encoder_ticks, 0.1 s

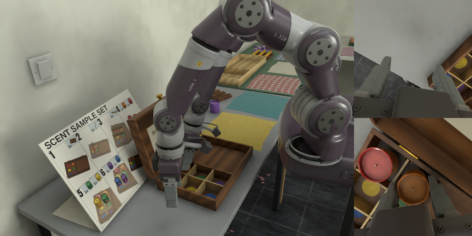R joints -38 53 3 97 -1 12 2, 452 111 59, 21 16 -96, 60 -80 0, 51. L joints 25 17 31 102 1 30 -9, 380 341 133, 0 0 -100, 29 -96 1, 72. Torso joints 719. Base. Camera 108 877 650, 38 -81 -45, -92 -39 -6
1621,2648,2082,3151,2031,2183,2068,51,2338,2242,2398,3212,2054,2385,1945,72,719,0,0,2048

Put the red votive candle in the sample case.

1621,2650,2082,3150,2033,2183,2066,66,2338,2242,2398,3212,2054,2386,1945,72,719,0,0,2048
